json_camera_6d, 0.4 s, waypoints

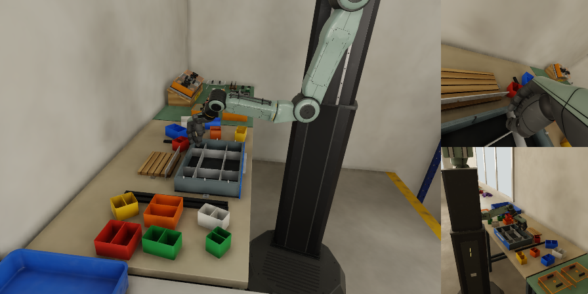R -113 -25 1290, -6 89 46, -59 -40 70, 14, tips 19 40 149, 31 72 150, 8 73 150, -13 48 79. Base. Camera 653, 4 -90 -43
{"arm": {"position": [-0.113, -0.025, 1.290], "rotation": [-0.808, 0.226, -0.544, -0.586, -0.403, 0.704], "gripper": 0.014, "thumb": [0.019, 0.040, 0.149], "index": [0.031, 0.072, 0.150], "middle": [0.008, 0.073, 0.150], "ring": [-0.013, 0.048, 0.079]}, "base": [0.000, 0.000, 0.000]}

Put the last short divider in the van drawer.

{"arm": {"position": [-0.175, -0.015, 1.266], "rotation": [-0.430, 0.370, -0.823, -0.901, -0.233, 0.366], "gripper": 0.013, "thumb": [0.019, 0.040, 0.149], "index": [0.031, 0.073, 0.150], "middle": [0.008, 0.072, 0.150], "ring": [-0.013, 0.048, 0.079]}, "base": [0.000, 0.000, 0.000]}
